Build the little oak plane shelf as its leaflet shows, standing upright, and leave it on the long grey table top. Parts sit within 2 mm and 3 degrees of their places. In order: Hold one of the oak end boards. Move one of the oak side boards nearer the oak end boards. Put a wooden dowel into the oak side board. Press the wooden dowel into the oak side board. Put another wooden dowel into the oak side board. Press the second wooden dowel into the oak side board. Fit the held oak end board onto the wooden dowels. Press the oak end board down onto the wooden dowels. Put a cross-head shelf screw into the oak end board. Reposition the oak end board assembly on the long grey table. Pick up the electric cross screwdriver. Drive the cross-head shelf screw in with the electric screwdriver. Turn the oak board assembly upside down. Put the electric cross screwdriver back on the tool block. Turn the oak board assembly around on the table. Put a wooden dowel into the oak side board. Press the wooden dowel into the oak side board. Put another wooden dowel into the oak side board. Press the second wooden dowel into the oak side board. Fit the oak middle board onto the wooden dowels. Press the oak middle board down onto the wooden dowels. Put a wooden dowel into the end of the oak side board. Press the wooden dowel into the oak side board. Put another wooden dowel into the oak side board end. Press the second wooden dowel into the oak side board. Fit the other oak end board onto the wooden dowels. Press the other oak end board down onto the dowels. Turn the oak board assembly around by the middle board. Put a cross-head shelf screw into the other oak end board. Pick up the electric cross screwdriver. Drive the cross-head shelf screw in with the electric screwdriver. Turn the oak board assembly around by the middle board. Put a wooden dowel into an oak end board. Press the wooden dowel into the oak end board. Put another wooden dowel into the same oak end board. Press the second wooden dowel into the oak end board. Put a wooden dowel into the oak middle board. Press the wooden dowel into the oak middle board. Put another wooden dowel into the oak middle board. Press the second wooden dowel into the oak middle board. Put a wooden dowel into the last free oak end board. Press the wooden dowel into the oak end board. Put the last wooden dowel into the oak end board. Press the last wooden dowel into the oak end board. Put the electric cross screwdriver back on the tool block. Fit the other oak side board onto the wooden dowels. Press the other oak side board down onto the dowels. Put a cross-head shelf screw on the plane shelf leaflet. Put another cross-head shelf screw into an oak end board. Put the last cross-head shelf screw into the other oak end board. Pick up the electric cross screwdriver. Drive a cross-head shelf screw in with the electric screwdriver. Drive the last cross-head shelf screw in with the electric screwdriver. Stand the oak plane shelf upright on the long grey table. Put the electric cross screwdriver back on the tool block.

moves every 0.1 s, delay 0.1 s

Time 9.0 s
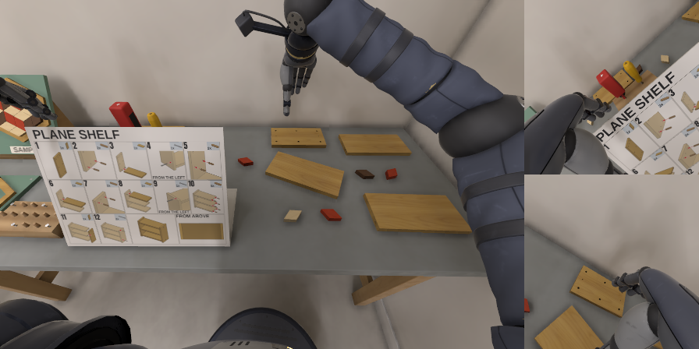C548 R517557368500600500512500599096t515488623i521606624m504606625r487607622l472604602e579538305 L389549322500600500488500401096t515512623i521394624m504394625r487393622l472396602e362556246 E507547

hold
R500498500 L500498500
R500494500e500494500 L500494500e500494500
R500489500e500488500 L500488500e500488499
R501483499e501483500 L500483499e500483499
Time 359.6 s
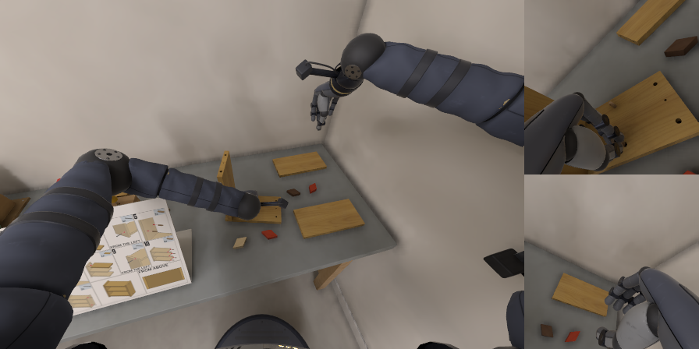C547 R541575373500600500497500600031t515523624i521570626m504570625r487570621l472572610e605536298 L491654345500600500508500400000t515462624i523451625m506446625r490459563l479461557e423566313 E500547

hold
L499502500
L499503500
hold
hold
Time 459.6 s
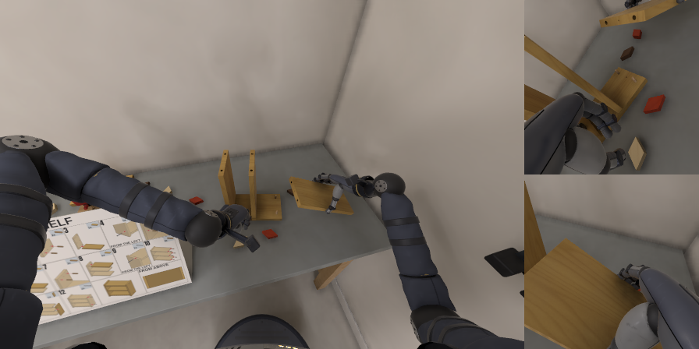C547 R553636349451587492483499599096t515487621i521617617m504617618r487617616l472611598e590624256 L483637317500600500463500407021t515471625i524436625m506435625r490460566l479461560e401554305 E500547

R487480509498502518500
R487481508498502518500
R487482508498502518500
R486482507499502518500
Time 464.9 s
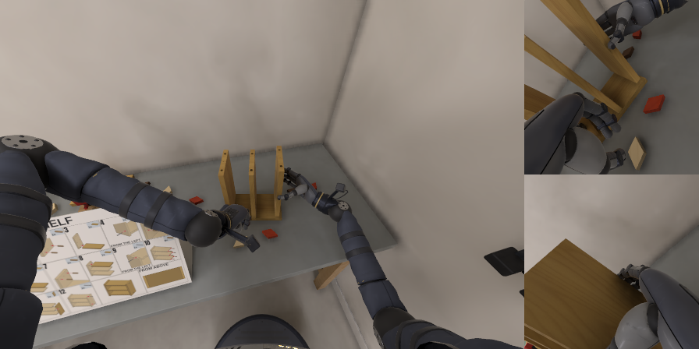C547 R514627356400496497497499600096t516487621i521617617m504617618r487616616l472611598e573630255 L483637317500600500463500407021t515471625i524436625m506435625r490460566l479461560e401553305 E500547

R500502500
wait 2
Rt496520504i500493503m500494502r500496502
Rt499506502i500498501m500498501r500499501
Rt500499500i500501500m500501500r500501499l500501499
Rt500498499i500502498m500502498r500502498l500502498
R500501500t505497498i500503497m500503497r500503497l500504497
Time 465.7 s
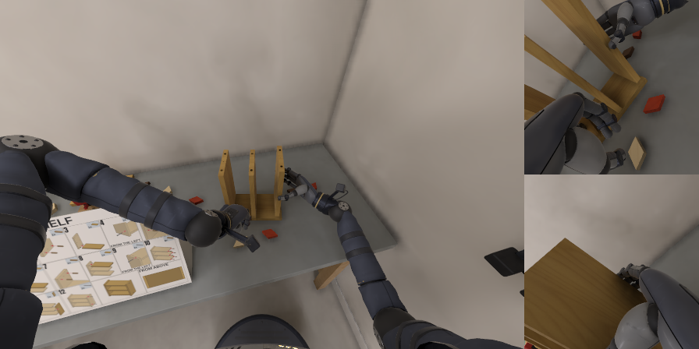C547 R515627356400496497497499600096t517485620i522618616m505618618r488617615l472610598e573630254 L483637317500600500463500407021t515471625i524436625m506435625r490460566l479461560e401553305 E500547

Rt504496498i500504496m500504496r500504497l500505496
Rt497488493i500508494m500507495r500508495l499511489
Rt496487493i500505497r500507495l498508492
Rt495491494l499505495
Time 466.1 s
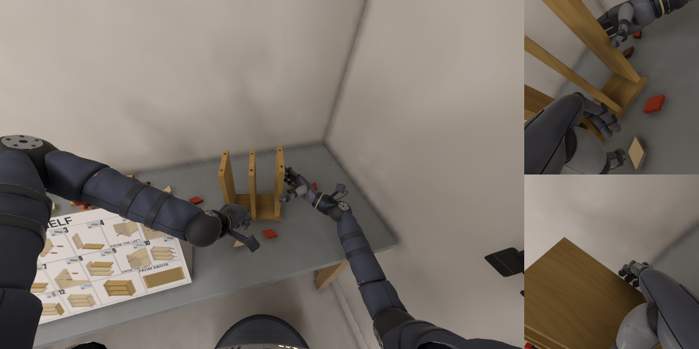C547 R515628356400496497497499600096t518476616i522625610m505624613r488624610l472617592e572630254 L483637317500600500463500407021t515471625i524436625m506435625r490460566l479461560e401553305 E500547

Rt499495496l499504495
Rt499497498m499501500
hold
Rt500499499l499502498
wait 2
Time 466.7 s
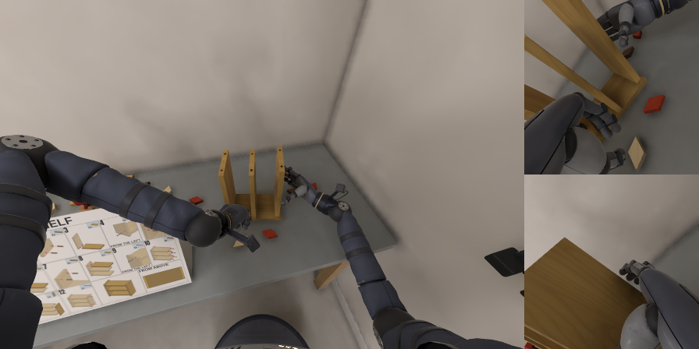C547 R515627356400496497497499600096t515467610i522626610m504627612r488627608l471620589e572630254 L483637317500600500463500407021t515471625i524436625m506435625r490460566l479461560e401553305 E500547

R509498500l500501499
R518495500
R521495500
R518496501
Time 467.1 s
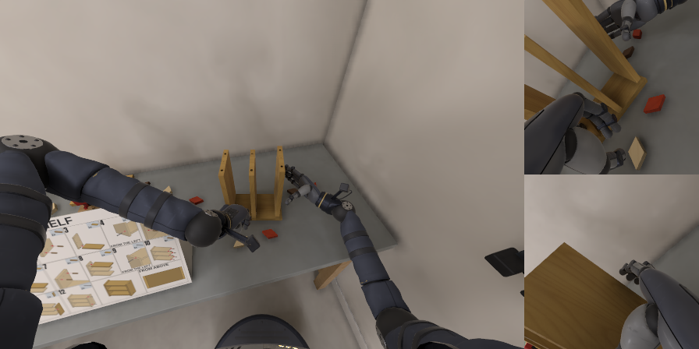C547 R519626356400496497497499600096t515467610i522626610m504627612r488627608l470622587e575630254 L483637317500600500463500407021t515471625i524436625m506435625r490460566l479461560e401553305 E500547

R510497501
hold
hold
hold
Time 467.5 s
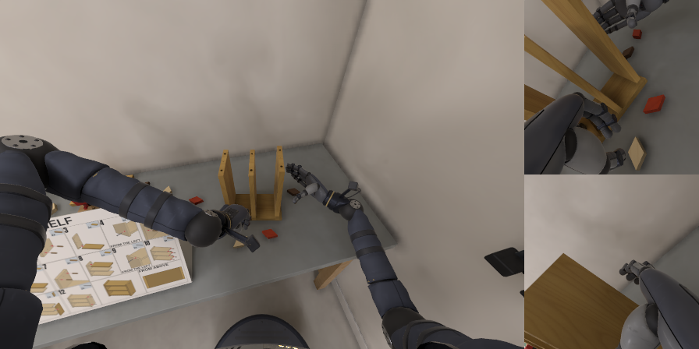C547 R523625356400496497497499600096t515467610i522626610m504627612r488627608l470622587e577629254 L483637317500600500463500407021t515471625i524436625m506435625r490460566l479461560e401553305 E500547

hold
Rt500502502i500498503m500499501r500498501
Rt500507507i501491508m501494505r499480507l500493507
Rt501514510i502487510m502487509r500435499l503461519
Rt502516510i502484510m502483511r502423473l507427503
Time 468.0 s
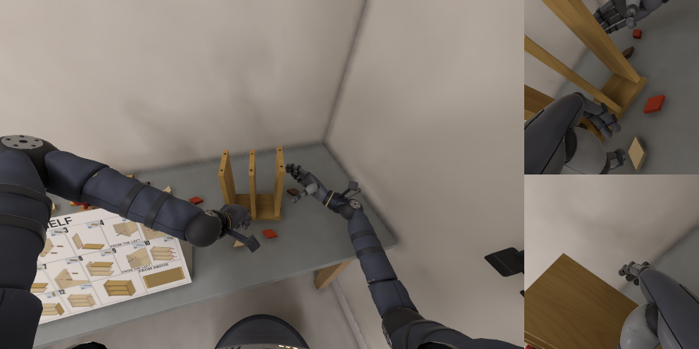C547 R523625356400496497497499600096t515470613i522623614m504625613r487621610l470621589e577629254 L483637317500600500463500407021t515471625i524436625m506435625r490460566l479461560e401553305 E500547

Rt500513507i501488507m502486509r503443455l508429469
Rr502477464l505459457
Rr501495484l501491472
Rm500499500l500499492
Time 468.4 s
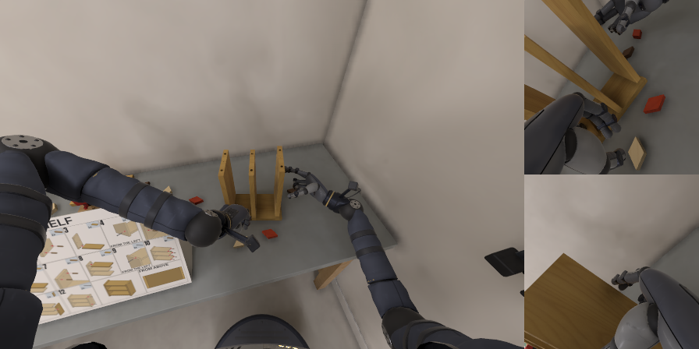C547 R523625356400496497497499600096t516487623i524607624m506608625r490542574l478539571e577629254 L483637317500600500463500407021t515471625i524436625m506435625r490460566l479461560e401553305 E500547

Rr500500498l501500498
Rr500500496l501500496
Rr500500498l501500498
Rr500500498l500500498
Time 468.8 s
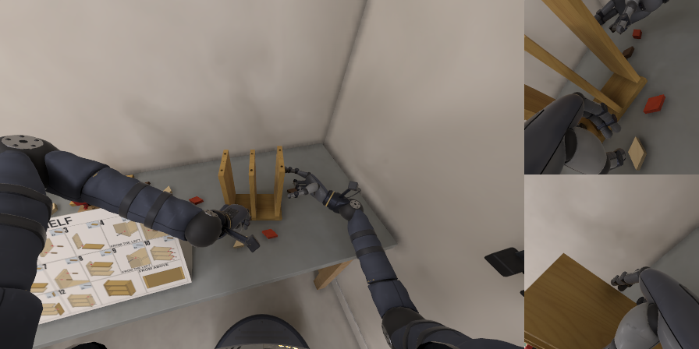C547 R523625356400496497497499600096t515488623i524606624m507607625r490540567l479539561e577629254 L483637317500600500463500407021t515471625i524436625m506435625r490460566l479461560e401553305 E500547

hold
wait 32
R501501496499503494500t500513502i500490501m500493500 L499483504500503500500
R502503491499505488500t500518502i500485501m500488500 L497466509500506500500
R502503488500507486500t500516501i500486500m500488500 L497456511500509500500e485460487
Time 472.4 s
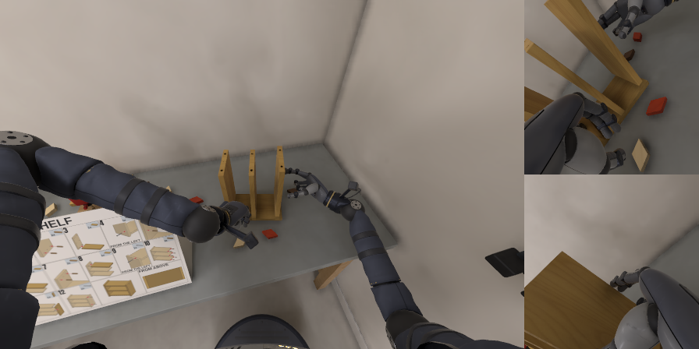C547 R524626355400502500500500600091t515495624i523599625m506602625r490540566l478539560e579629252 L483632318500600500460500408021t515471625i524436625m506435625r490460566l479461560e400551304 E500547

R501503487501508484500t500512500i500488500m500488500 L496452513500510500500e485454483
R501503487500508483500t500512500i500487500m500488500 L496450514500510500500e487455480
R501503488500508484500t500515500i500487500m500488500 L496449514500510500500e489459478
R500503488501507484500t500512500i500488500m500488500 L496449514500511500500e489462476
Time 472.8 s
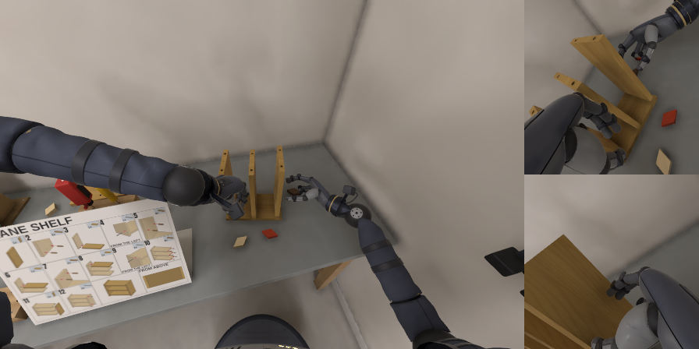C547 R524628350404527512512498599056t515513625i523581625m506586625r490540566l478539560e588627245 L481611324500600500446500416021t515471625i524436625m506435625r490460566l479461560e394532297 E500547

R500504487500507483500t500510500i500488500m500488500 L496450514499511500500
R500504488500508483500t500509500i500489500m500488500 L496450514499510500500
R500504489500508483500t500503500i500495500m500488500 L496449514500510500500
R500504489500508483500t500503500i500496500m500495500 L497450515500511500500
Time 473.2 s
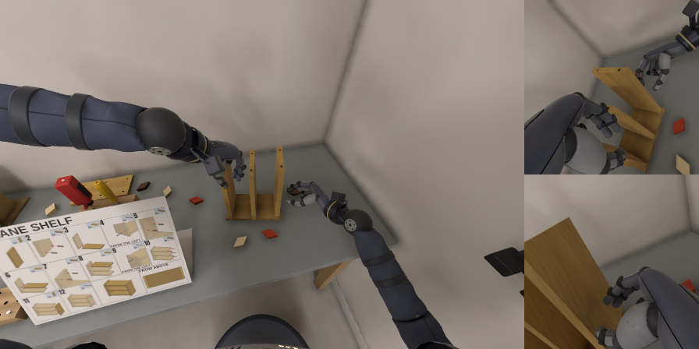C547 R525631345416549522522494597028t515526625i524567625m506571625r490540566l478539560e587629238 L479588330500600500434500425021t515471625i524436625m506435625r490460566l479461560e390518287 E500547

R500505489500508482500i500499500m500499500 L499452517500511500500
R500505489500508482500t500512497i500494499m500496498r500500499l501501499 L505456523500512500500
R500505488500508483500t500502500i500499500m500498500r501500500l501500500 L511463530499513500500e517497515
R500505489500508483500t501509498i499496499m500495499r500500499l500500499e485503490 L519475537499513501500
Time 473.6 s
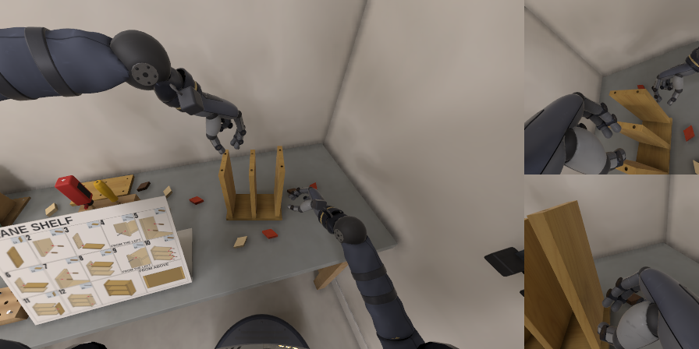C547 R526634341435569532531487594016t515532623i524563625m506565625r490540566l479539559e577632232 L480567340500600500422501438021t515471625i524436625m506435625r490460566l479461560e390515285 E500547

R500506489500508483500t500496501i500502501m500500501r500500501l500500501e497500496 L526486541500512500500
R500506489500508483500e498500498 L530496543500511500500
R499504489500507483500e497501500 L532503541501511500500
R500496489500504483500m500501500e503500508 L534512535501512500500
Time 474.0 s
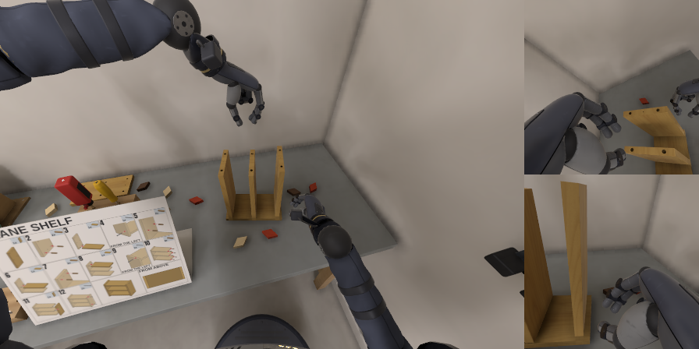C547 R526637335459583538538478590018t515530624i523564626m506564625r490540567l479539560e572633228 L491562357500600499412499453021t515471625i524436625m506435625r490460566l479461560e404517298 E500547

R501488490499499484500r500500499l500500499e507499514 L535521528501512500500
R503477496497492491500e515497523 L536530519501511500500
R504468501495485498500 L536536510501511500500
R504464502495482501500 L534540504501511500500
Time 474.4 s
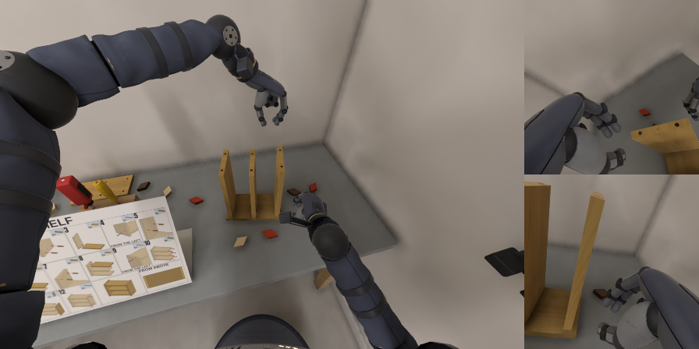C547 R528630332472590534528474592020t515529624i523564626m506565625r490540566l479539559e576632234 L507573368500600500405499470021t515471625i524436625m506435625r490460566l479461560e423526310 E500547

R504463503495482503500 L531541501501509499500
R504464503495482504500 L520538500500506499500e517523507
R503464503495481503500 L509533499500503500500e509516504
R503464503495481503500 L502519499
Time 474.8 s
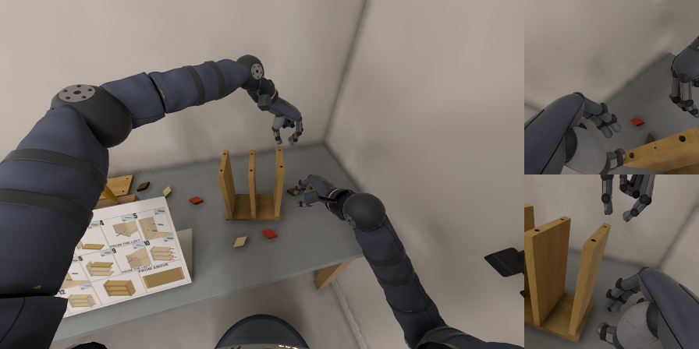C547 R529614333461590518503482598020t515529624i523564626m506565625r490540566l479539559e586627250 L518590368500600499402500482021t515471625i524436625m506435625r490460566l479461560e434538315 E500547

R503464504495482504500 L500506499
R503464504495483504500
R503464504495482503500
R500468504497482502500
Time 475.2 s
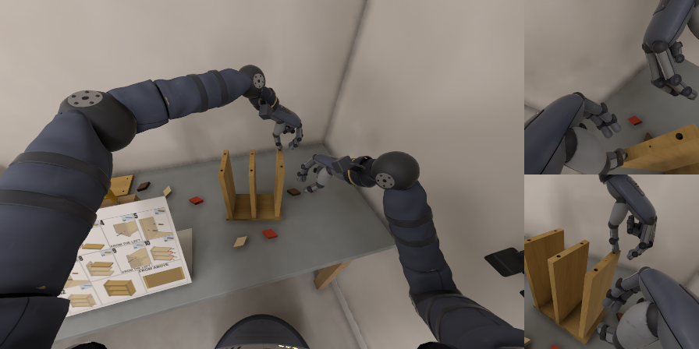C547 R530598334455589500477488597020t515529624i523564626m506565625r490540566l479539559e593618267 L519593368500600500402500482021t515471625i524436625m506435625r490460566l479461560e435540315 E500547

R498473505498482501500
R494481507500482498500
R490488508503482496500
R488494508505483495500
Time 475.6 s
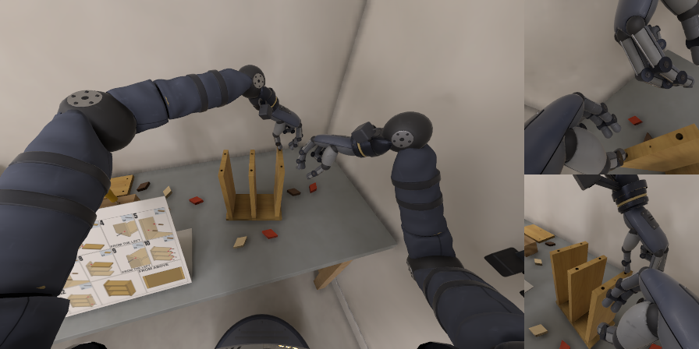C547 R529588336458590486451490586020t515529624i523564626m506565625r490540566l479539559e593609280 L519593368500600500402500482021t515471625i524436625m506435625r490460566l479461560e435540315 E500547

R487498508506484494500
R486499508506484493500
R486500508506484493500
R486500508507484494500
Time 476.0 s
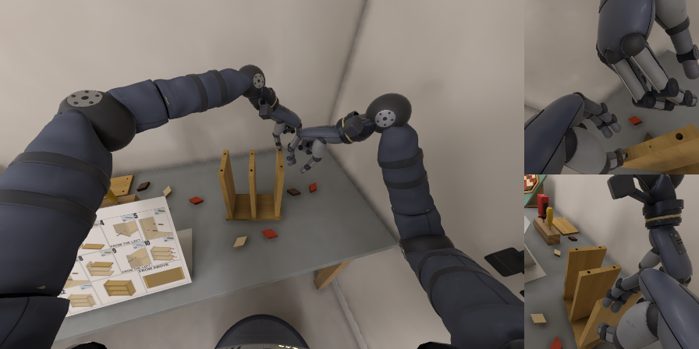C547 R523587340471595485429490570020t515529624i523564626m506565625r490540566l479539559e590603289 L519593368500600500402500482021t515471625i524436625m506435625r490460566l479461560e435540315 E500547

R485500508507484494500 L500500500
R486500508506484493500
R486500507506484493500
R486500507507484494500
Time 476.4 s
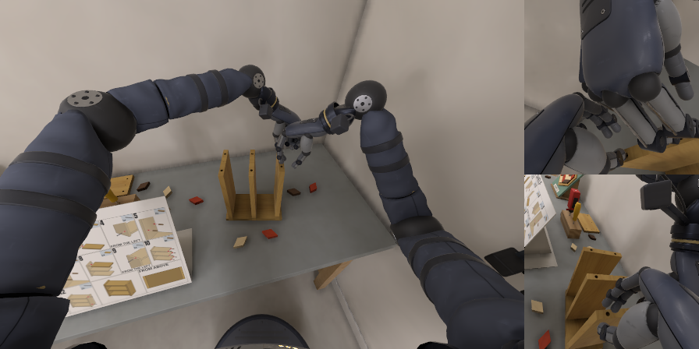C547 R518587344485598488413492549020t515529624i523564626m506565625r490540566l479539559e585598296 L519593368500600500402500482021t515471625i524436625m506435625r490460566l479461560e435540315 E500547

R486500507507484494500
R487500508507485494500
R487502507506485494500
R490512505504489495500
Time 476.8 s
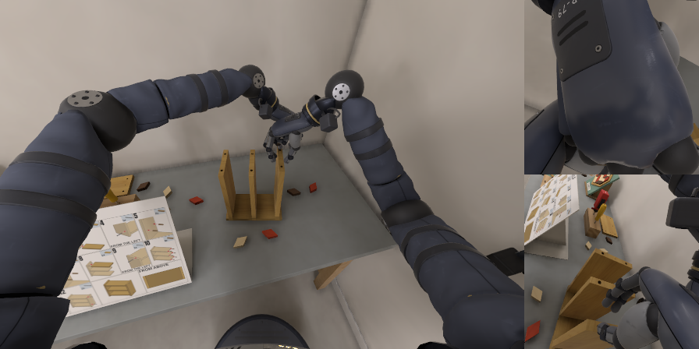C547 R512588347496600496404497526020t515529624i523564626m506565625r490540566l479539559e580592302 L519593369500600500402500482021t515471625i524436625m506435625r490460566l479461560e435540315 E500547

R494520503503494497500l500500501
R498516501501497499500
R501506500500499500500
hold
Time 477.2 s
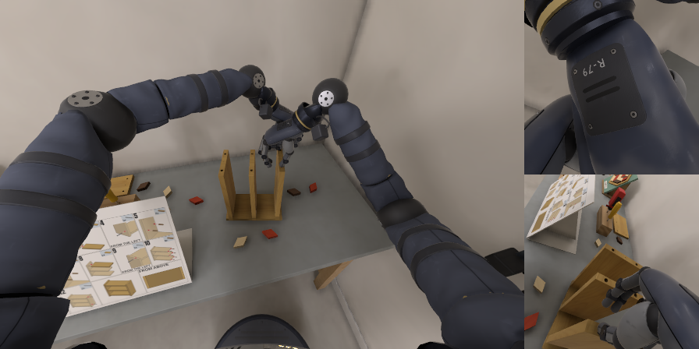C547 R510594348500600499401500517020t515529624i523564626m506565625r490540566l479539560e578592303 L519593368500600500402500482021t515471625i524436625m506435625r490460566l479461560e435540315 E500547

R500500500
hold
R500503500t499499500 L500503500
R500506500 L500506501
R501509501 L500508501
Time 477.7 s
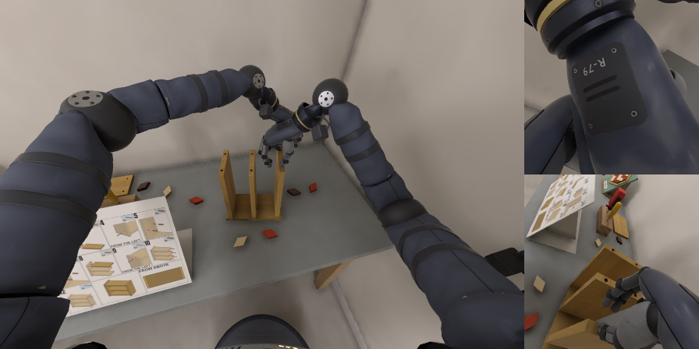C547 R510594348500600500401500517020t516529624i523564626m506565625r490540566l479539560e578592303 L519594368500600500402500482021t515471625i524436625m506435625r490460566l479461560e435541315 E500547

R501511502 L500509501t501500500
R500513503 L500511502
R500515503 L500514503
R500517503 L500515503
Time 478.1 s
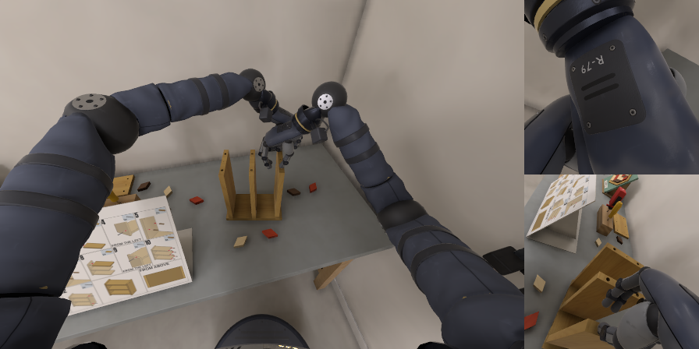C547 R510595349500600500401500517020t515529624i523564626m506565625r490540566l479539560e578593303 L519595369500600500402500482020t514471624i524436625m506435625r490460566l479461560e436542317 E500547

R501519504t499499501 L500517504
R501521504 L500519504
R501522505 L500520505
R500522505 L500520505
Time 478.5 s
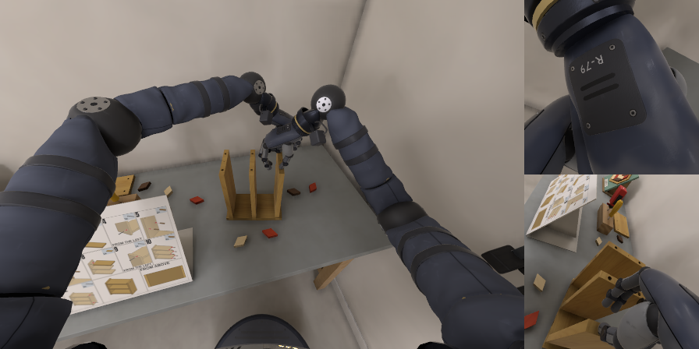C547 R510597350501600501402500517020t514530624i523564626m506565625r490540566l479539560e578594304 L519597370499600501402500482020t514471624i524436625m506435625r490460566l479461560e436543318 E500547

Rt500498502 Lt503501501
hold
Rt501498502 Lt504501501
hold
R501521506t501497501
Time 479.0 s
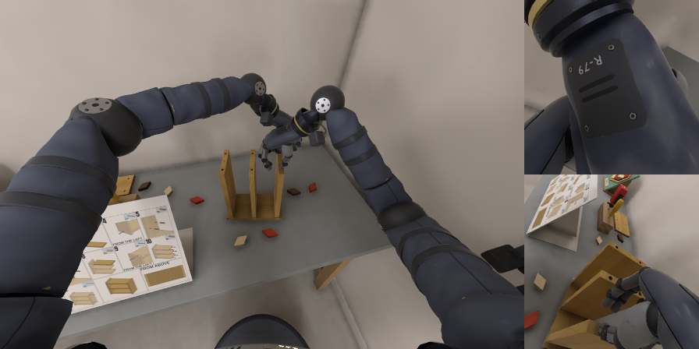C547 R510597350501600501402501517020t514530625i523564626m506565625r490540566l479539560e578594304 L519597370499600502402499482020t514471624i524436625m506435625r490460566l479461560e437544318 E500547

Lt504501501
R501523506t501497501 L500520506t505501501
R501525506t501497501 L500523506
R501527506 L500525506
R501527506 L500526506
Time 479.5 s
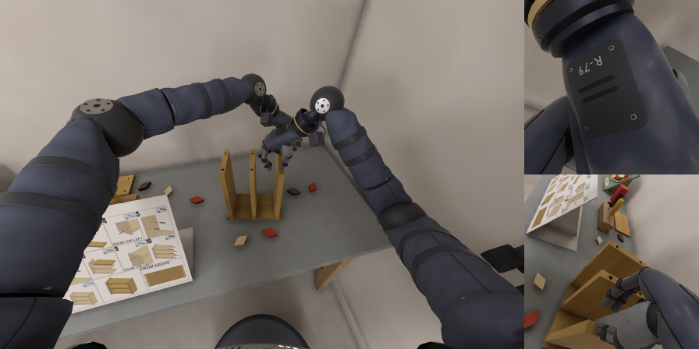C547 R510597351501600501402501517020t515529624i523564626m506565625r490540566l479539560e578594304 L519598371499600502402499482020t515471624i524436625m506435625r490460566l479461560e437544319 E500547

R501527507 Lt505501502
Rt502498501
hold
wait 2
R501509505 L499509504e496500500
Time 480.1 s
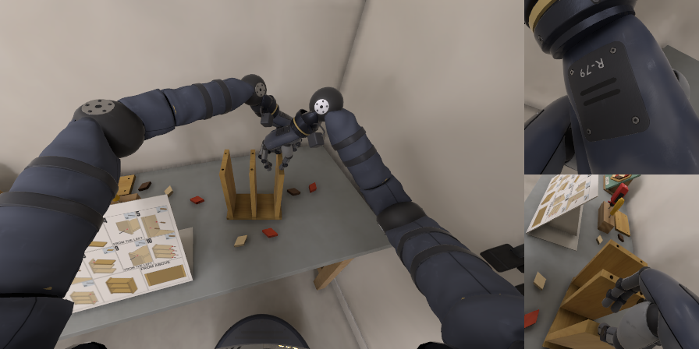C547 R510598351502600501402501517021t515529624i523564626m506565625r490540566l479539560e578594304 L519598371499600502402499482020t515471625i524436625m506435625r490460566l479461560e437544319 E500547

R504493504 L497493503e492492498
R516480503 L485479502e481486496
R529470498t500500501 L471468498e472484494
R538474497t499501499e529484497 L463472493t499502499e467488493
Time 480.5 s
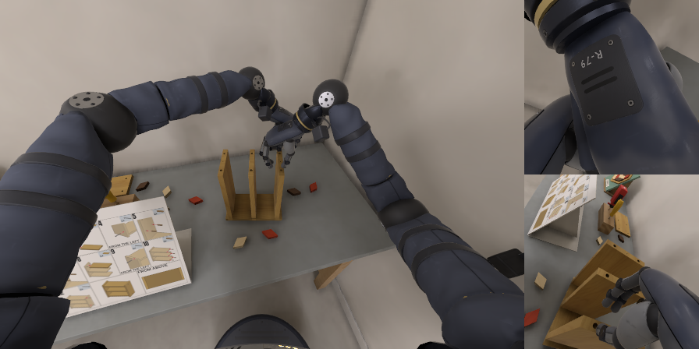C548 R512593347501600499401501515022t516527625i523564626m506565625r490540566l478539560e579591301 L517594368499600499402498482020t519471626i524436625m506435625r490460566l479461560e434540313 E500547

R532483497t499502499e527488495 L467482495t498501499e469493493
R519493501 L481493501t496500499
L494500504
hold
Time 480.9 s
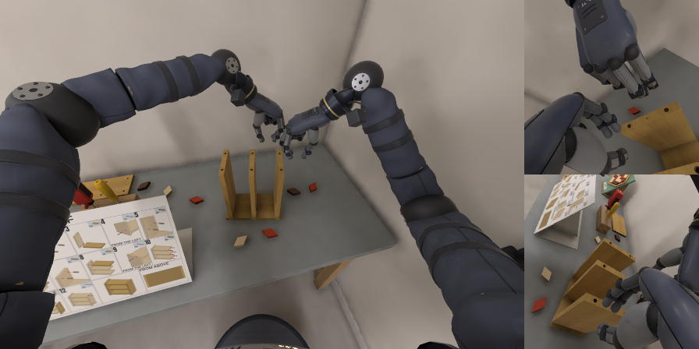C547 R525585349500600500401500517021t515529625i523564626m506565625r490540566l478539560e588587302 L504585368500600500402500482021t517472625i524436625m506435625r490460566l479461560e423536313 E500547

hold
hold
hold
R500501499
